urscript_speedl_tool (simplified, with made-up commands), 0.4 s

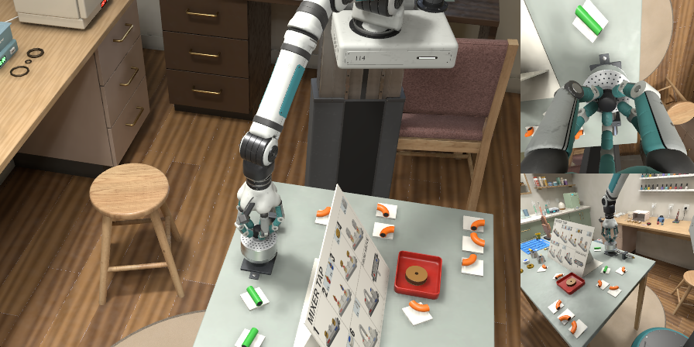R -8 1298 1326, 0 100 0, -26 0 96, 33, tips 0 -24 147, 24 -8 146, 15 20 147, -14 19 147, -23 -7 147. Base. Camera 1419, 0 65 76, 100 0 0

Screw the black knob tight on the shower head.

speedl(in_tool([-0.001, -0.002, -0.005, -0.01, 0.00, -1.97]), a=5)
rq_move(200)
set_thumb([0.000, 0.000, 0.000])
set_index([-0.003, 0.000, 0.000])
set_middle([-0.003, 0.000, 0.000])
set_ring([0.000, 0.000, 0.000])
set_little([0.000, 0.000, 0.000])
set_base([0.000, 0.000, 0.000])
